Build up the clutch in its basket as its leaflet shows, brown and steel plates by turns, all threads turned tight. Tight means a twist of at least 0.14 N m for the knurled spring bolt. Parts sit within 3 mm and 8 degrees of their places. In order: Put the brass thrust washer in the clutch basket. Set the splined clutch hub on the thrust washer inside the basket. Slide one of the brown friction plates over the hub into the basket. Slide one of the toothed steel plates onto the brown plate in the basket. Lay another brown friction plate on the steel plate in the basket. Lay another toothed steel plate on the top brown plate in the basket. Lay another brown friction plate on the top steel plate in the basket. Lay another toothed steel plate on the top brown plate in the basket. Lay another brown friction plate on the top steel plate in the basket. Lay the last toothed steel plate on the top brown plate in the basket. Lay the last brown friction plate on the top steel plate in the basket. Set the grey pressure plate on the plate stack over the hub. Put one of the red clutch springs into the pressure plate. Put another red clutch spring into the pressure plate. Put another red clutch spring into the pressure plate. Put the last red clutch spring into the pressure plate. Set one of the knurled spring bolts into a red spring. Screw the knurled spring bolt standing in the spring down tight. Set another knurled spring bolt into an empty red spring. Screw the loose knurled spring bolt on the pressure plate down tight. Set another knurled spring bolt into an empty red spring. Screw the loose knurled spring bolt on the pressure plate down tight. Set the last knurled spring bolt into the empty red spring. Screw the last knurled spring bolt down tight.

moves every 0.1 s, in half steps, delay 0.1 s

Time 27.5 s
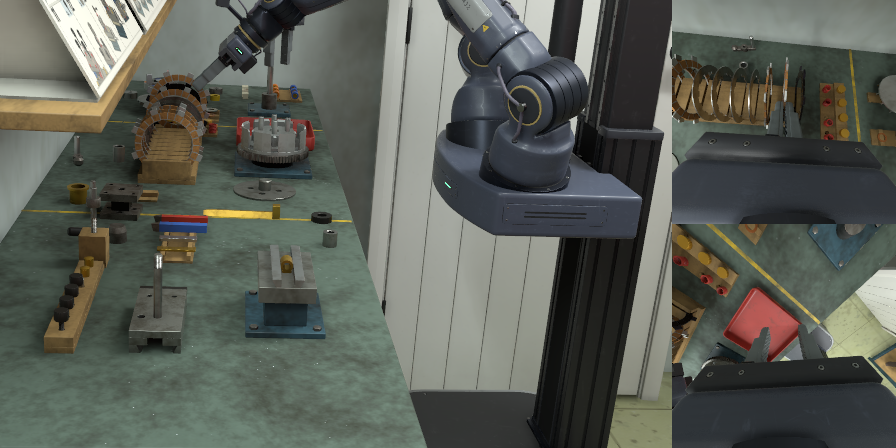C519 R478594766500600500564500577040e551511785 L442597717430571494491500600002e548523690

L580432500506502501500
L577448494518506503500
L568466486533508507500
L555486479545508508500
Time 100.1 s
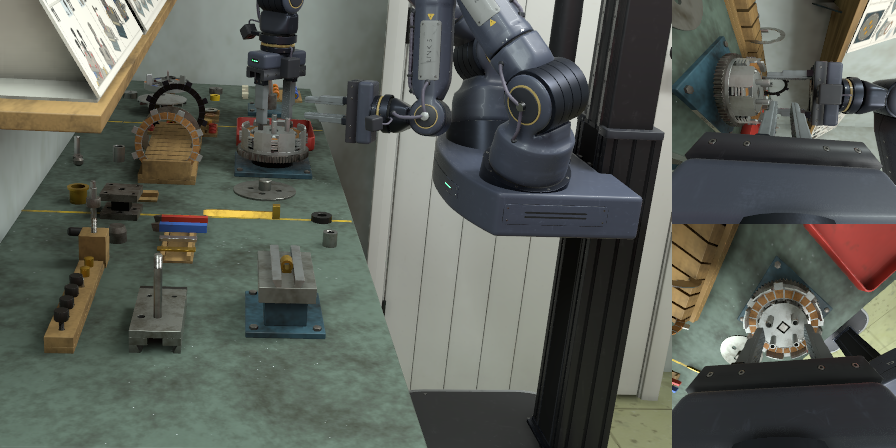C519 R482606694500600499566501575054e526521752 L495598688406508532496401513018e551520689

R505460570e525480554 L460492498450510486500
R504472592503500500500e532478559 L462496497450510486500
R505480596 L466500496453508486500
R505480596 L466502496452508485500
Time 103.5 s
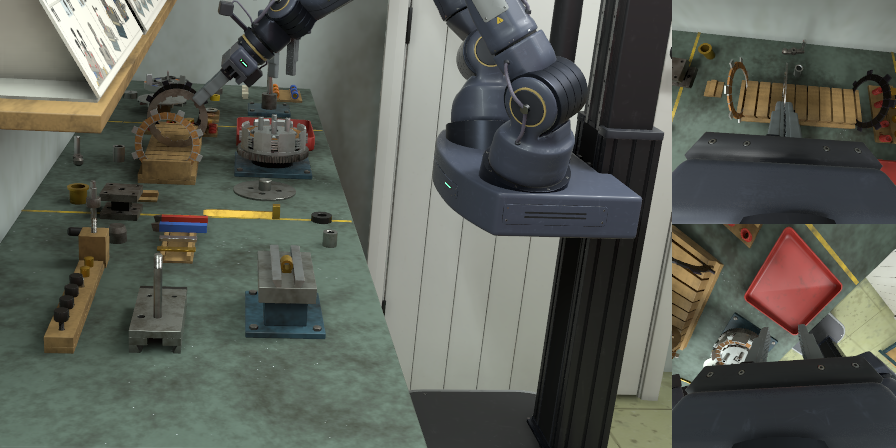C519 R483594735500600500566500576041e545511777 L448596682430571494491500600001e551512671

L586432508510500503500e582450462
L574452510526498507500
L563472511542496510500
L549494510550496511500
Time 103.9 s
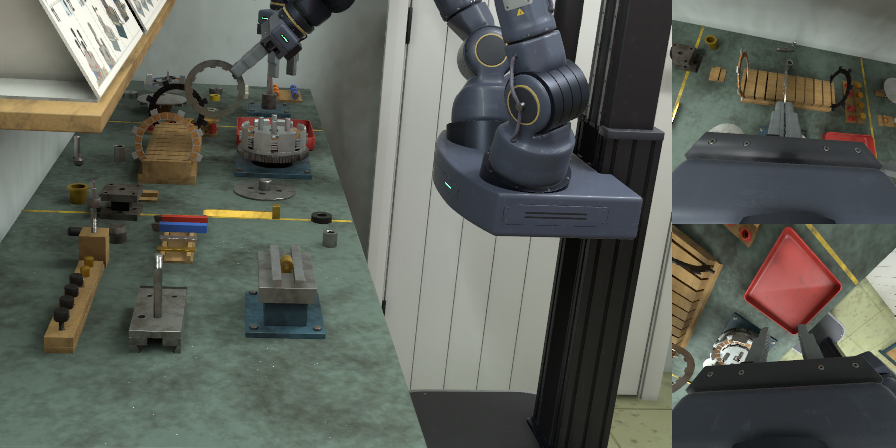C519 R483594735500600500566500576041e545511777 L463584684428569501491489599001e569501664

L539506510553494512500
R502500499 L537514511554492513500
L537514511554492513500
L536514510553492512500
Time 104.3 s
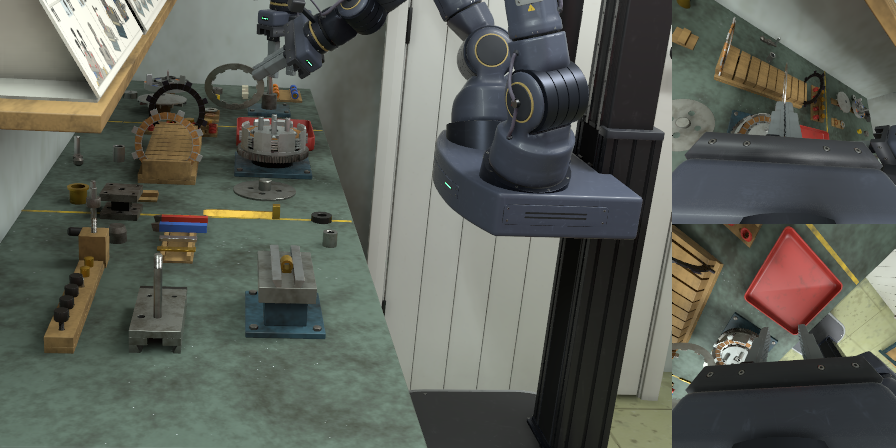C519 R483594735500600500566500576041e544511777 L473585687420555524489448585001e577499666

L538516506554490513500e479510525
L538518506554490513500e465516530
R503498498 L536518507551490513500
R502498480 L536520507551490513500
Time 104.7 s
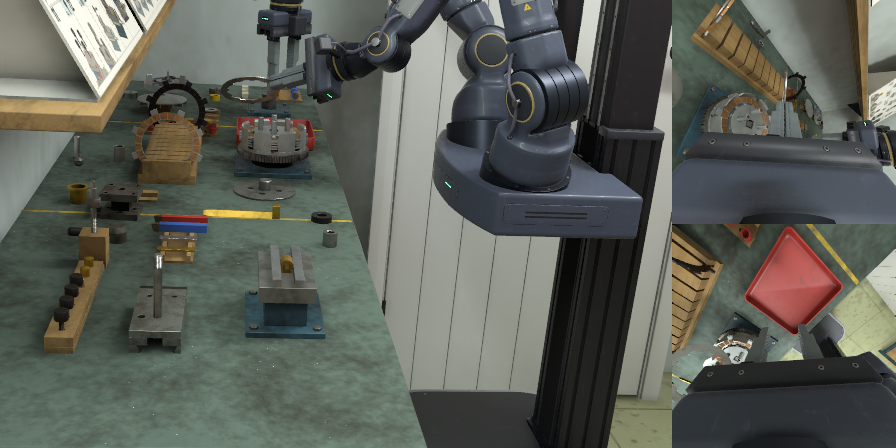C519 R483594735500600500566500576041e544511777 L481589689414535537490418556001e573501671

R502498460 L538522506554488513500
R499498434 L538526503552486514500e416558542
R500496413 L537528501550486514500e413572549
R500498400500502500500 L534528501543488512500
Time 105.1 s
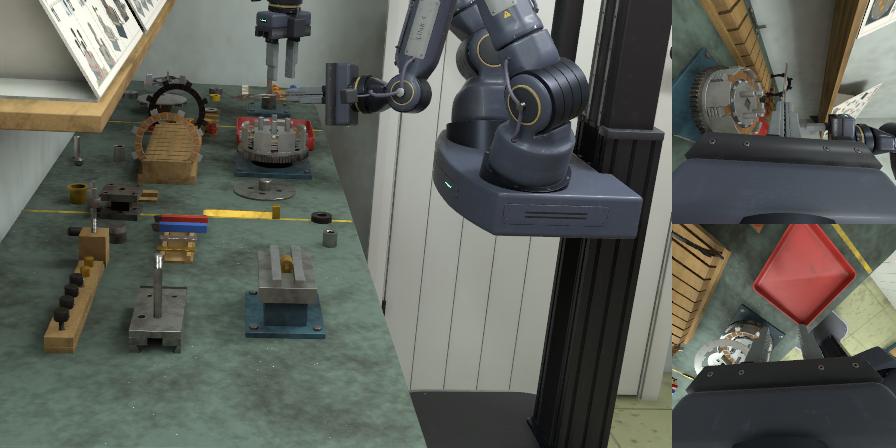C519 R482594724500600500566500576041e541512773 L489595690408512537495402520001e558509678

R500498398 L527522499534490511500
R500496398e459522443 L517512499521494507500
R501498405
R500512423
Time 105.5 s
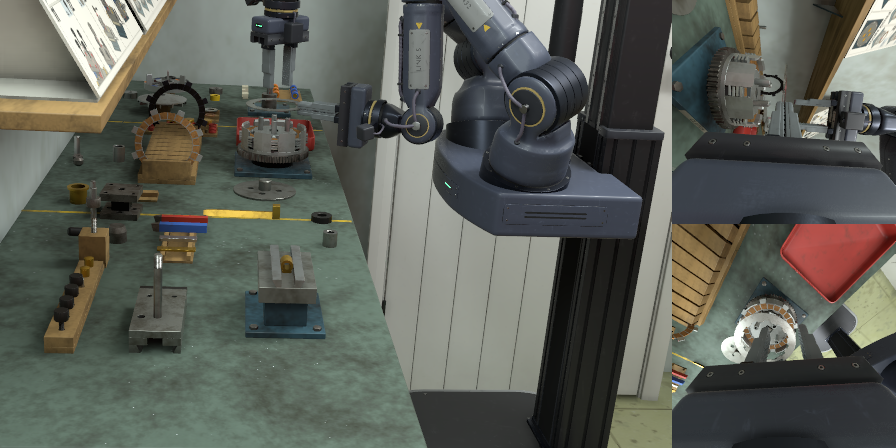C519 R482593703500600501566499575041e533515761 L493599689405500532500400499001e545522684

R500526446
R500532474
R501530492
R503518500
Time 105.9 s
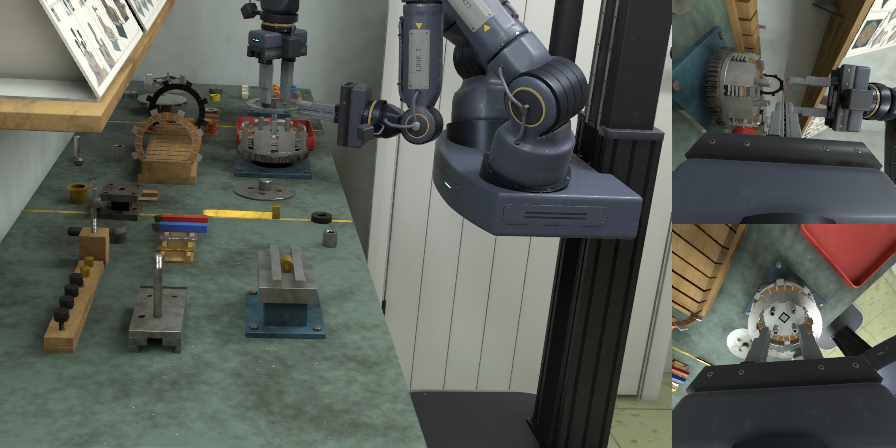C519 R482599693500600501566499575041e528519752 L493599690405500532500400499001e544523684

hold
hold
hold
R501498502500498500523
R502496503
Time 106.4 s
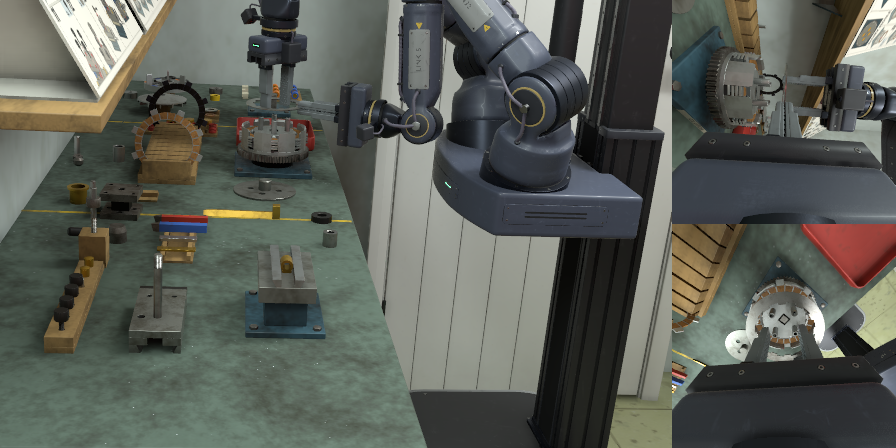C519 R482601693500600500566500575041e528520752 L493599690405500532500400499001e545522684

hold
R503496500497500500500
hold
R501498502500500500500
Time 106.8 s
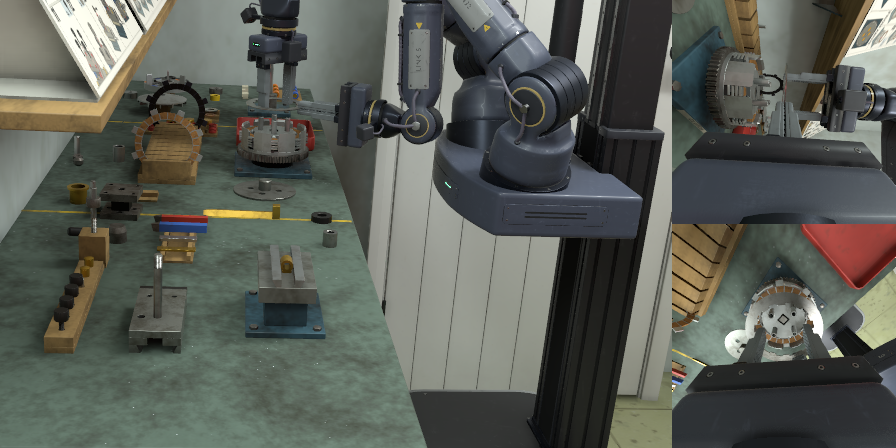C519 R482600693500600500566500575060e528520753 L493599690405500532500400499001e545522684

hold
hold
L502500499500500500517
hold
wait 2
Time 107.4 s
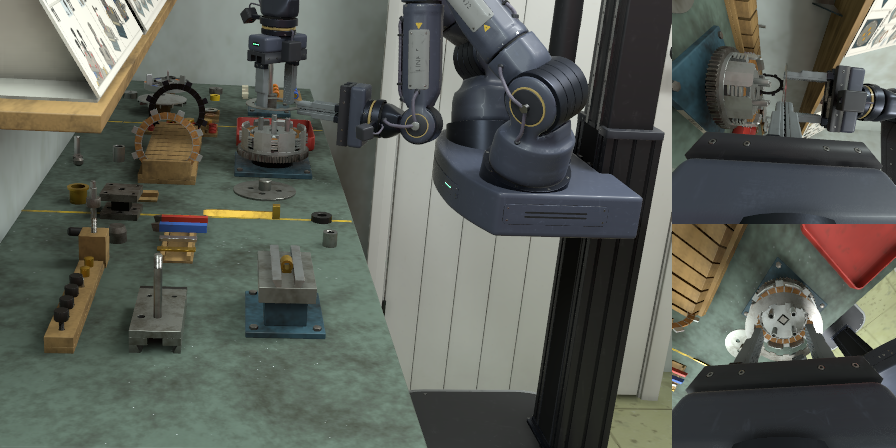C519 R482600694500600500566500575060e528520753 L493599690405500532500400499001e544522684

hold
L503498500
L509498498
L521498494
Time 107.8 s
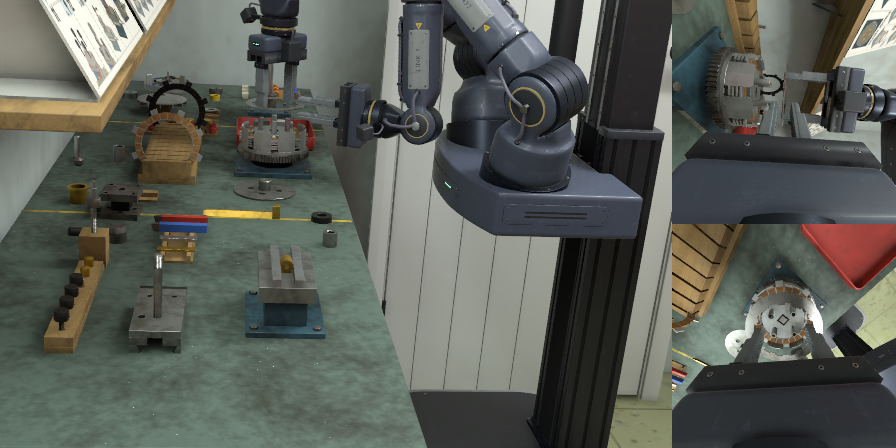C519 R482600694500600500566500575060e528520753 L493599690405500532500400500018e544523684

R502508499 L528500490
R502524499 L528498490
R502534499 L521498494
R502538499501500502500
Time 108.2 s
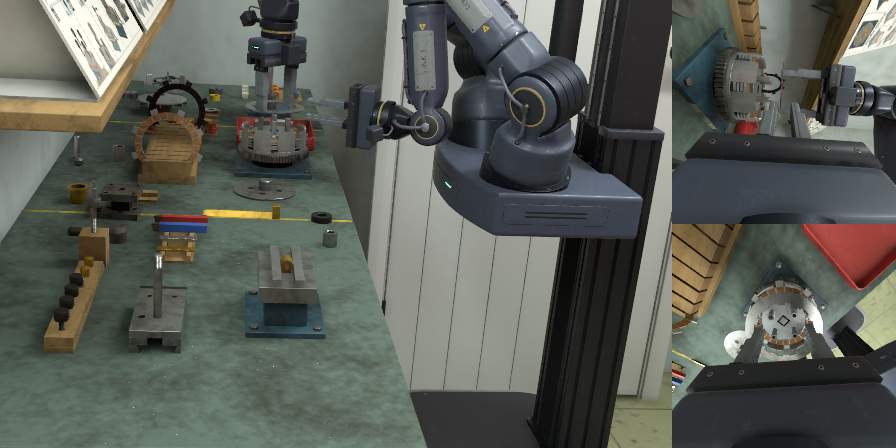C519 R482603694500600500566500575060e527520753 L498599688405500532500400500018e544523684

R502536499
R502530499
R503518500
hold
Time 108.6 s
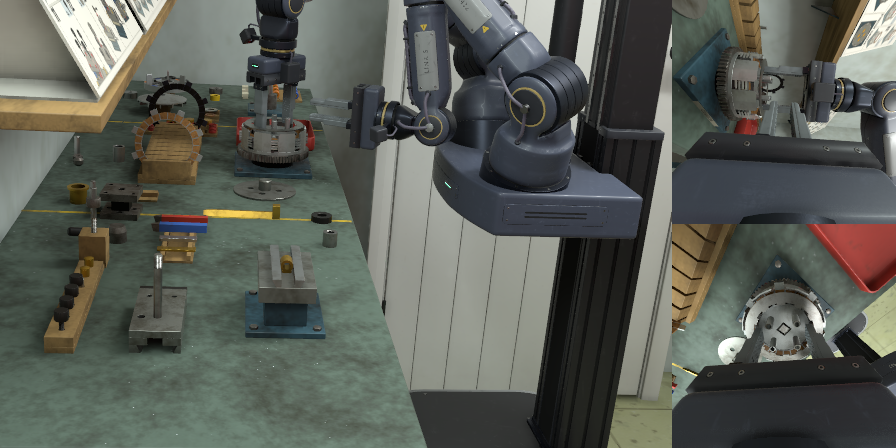C519 R482610693500600500566500575060e525523751 L499599688405500532500400499018e544524684

hold
R502498499
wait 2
R502498499500502500500
hold
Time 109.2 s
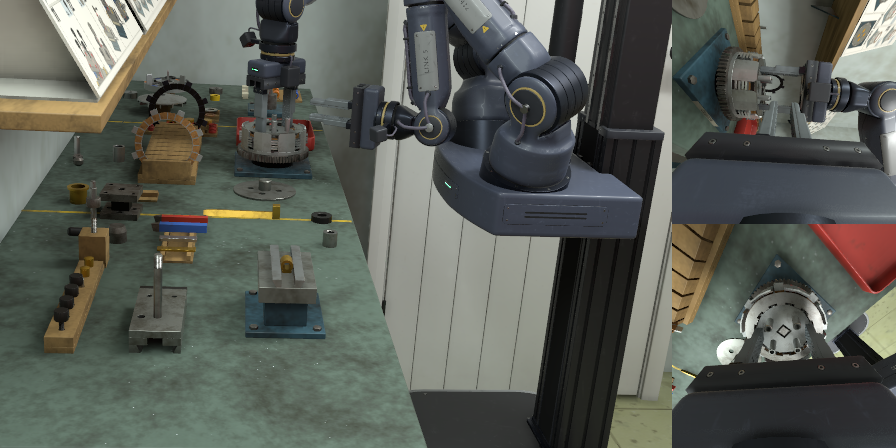C519 R482612693500600500566500575060e525523751 L499599688405500532500400499018e544524684

R502498499
hold
hold
R503498500500500500490
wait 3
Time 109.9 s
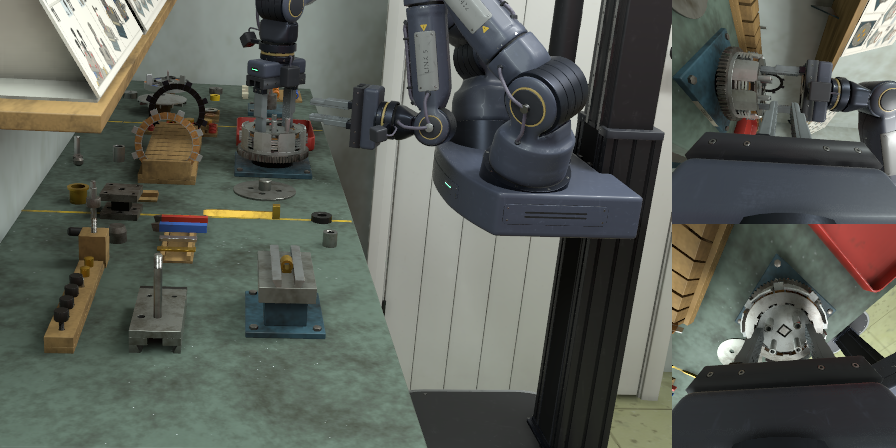C519 R482611693500600500566500575060e525523751 L499599688405500532500400499018e544524684

hold
hold
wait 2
R502480499500500500490 L491500495488502497500e518484501
R501460504 L477500487474504493500e533466494
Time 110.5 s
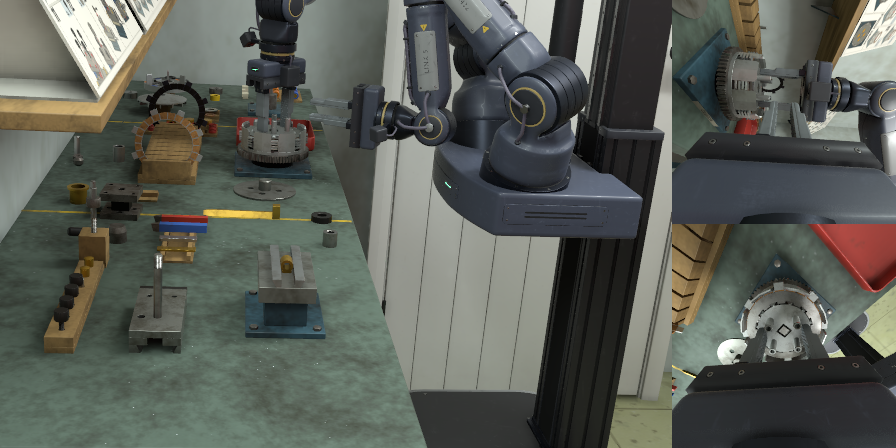C519 R482611693500600500566500575050e525523751 L499599688405500532500400500018e544524684

R503448523 L468498482461506490500e546450481
R503450549 L463498479454508488500e555446476
R505462573 L464498477450510486500e558450477
R506472590 L464496475450510486500e557454478
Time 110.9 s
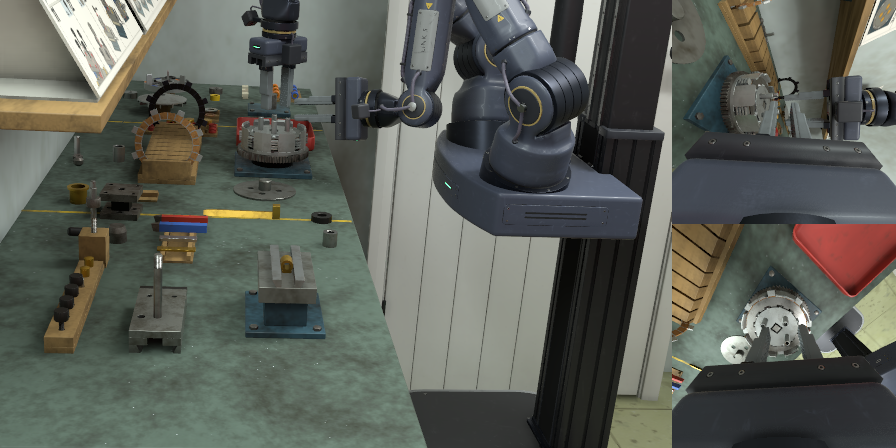C519 R482601700500600500566500575040e529519756 L491599684408518535493405530018e553515681

R505480596 L468498472450508486500e550464483
R505482596500498500500 L469498471450508486500e547472488
R507480595 L469496471452508485500e542478492
R506480587 L471498470452508485500
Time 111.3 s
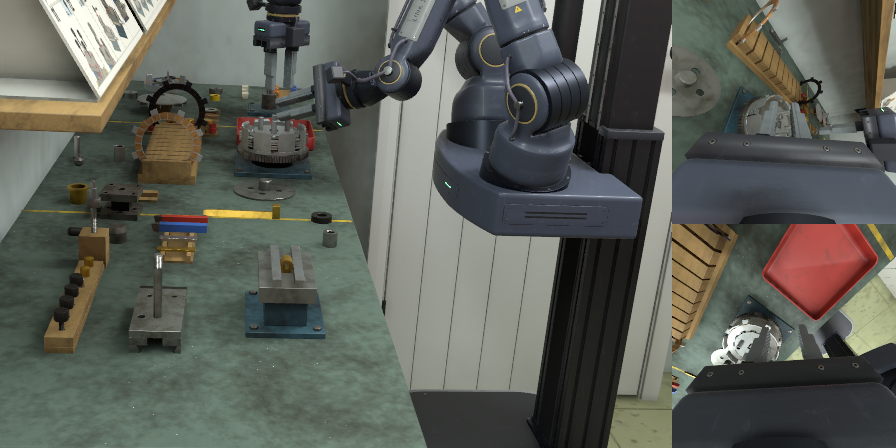C519 R482597721500600500566500575040e537514769 L483599678413539531488424563018e564506678

R503484572 L469498468450508486500
R502490547 L465496466450508486500
R502494522 L460496466452508487500
L451494465452508487500
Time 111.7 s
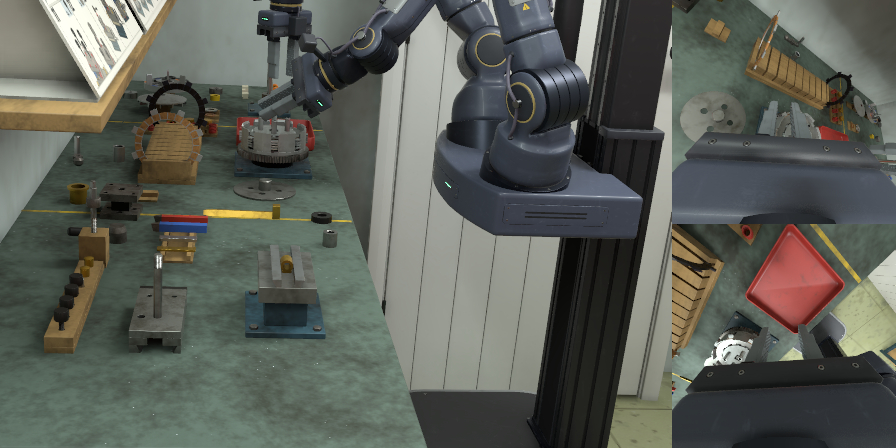C519 R483594735500600500566500575040e544511776 L475598671420557518486453587018e569503676

L443496467453508486500
L435496467459508487500
L428498468463506489500
L427502469468504492500
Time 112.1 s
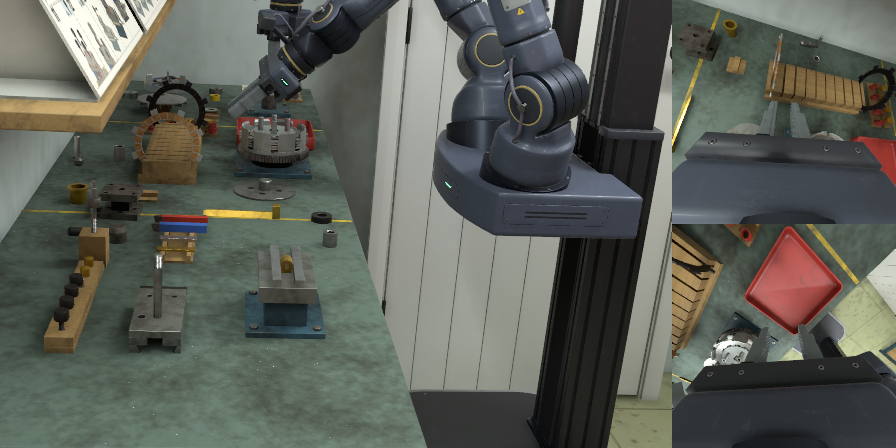C519 R483594735500600500566500575040e545511777 L462598664427568502489486598018e563503666

L438512477479504496500e440530451
L454524491490502497500e449532482
L465528495e457530501
L472528497
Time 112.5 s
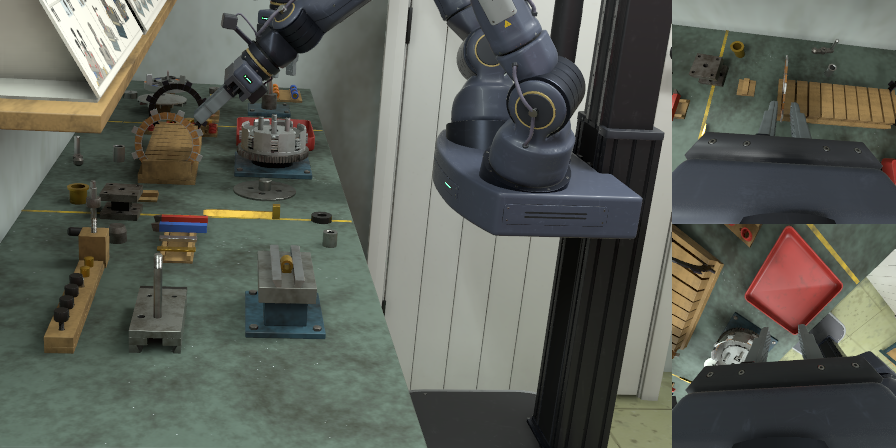C519 R483594735500600500566500575040e545511777 L449601660429571494491500600018e551509653

L483516498
hold
hold
hold
